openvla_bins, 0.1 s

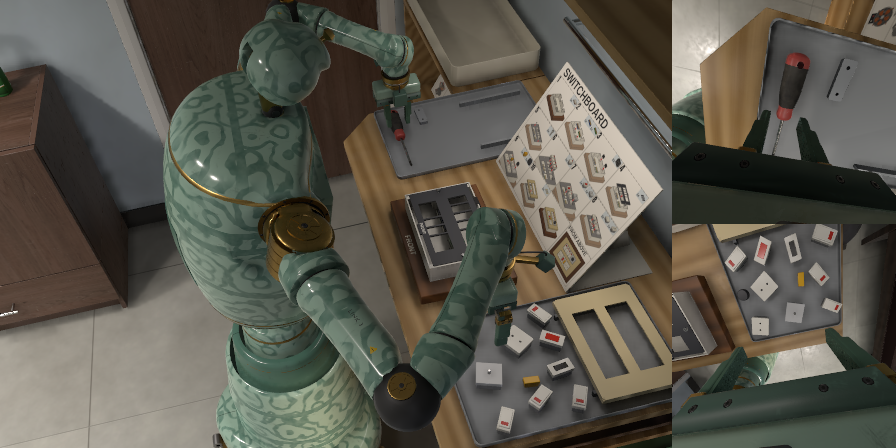R 268 153 1238, 11 67 74, 20 71 -67, 110. L 159 -268 1811, 11 66 74, 98 -21 5, 38. Base. Camera 1242, -11 -67 -74

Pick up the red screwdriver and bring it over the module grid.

128 128 128 128 128 128 255 129 132 133 128 128 128 87 128 128 128
